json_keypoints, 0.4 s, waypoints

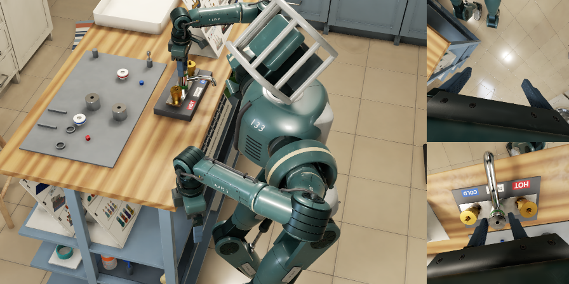R 204 -521 126, 0 0 -100, 45 89 0, 44. L 343 237 257, 0 0 -100, 0 100 0, 110. Base. Camera 529 1164 1485, -18 -68 -71, -97 25 0
{"right": {"points": [204.0, -520.8, 246.0, 189.4, -549.9, 126.1, 218.4, -492.7, 125.8]}, "left": {"points": [343.2, 236.6, 376.7, 343.2, 301.6, 256.7, 343.5, 171.6, 256.7]}, "base": [0.0, 0.0, 0.000]}

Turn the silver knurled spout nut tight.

{"right": {"points": [203.5, -521.4, 246.3, 188.7, -539.3, 126.3, 219.0, -504.4, 126.2]}, "left": {"points": [343.1, 236.6, 376.9, 343.1, 301.5, 256.8, 343.3, 171.5, 256.9]}, "base": [0.1, 0.0, 0.000]}
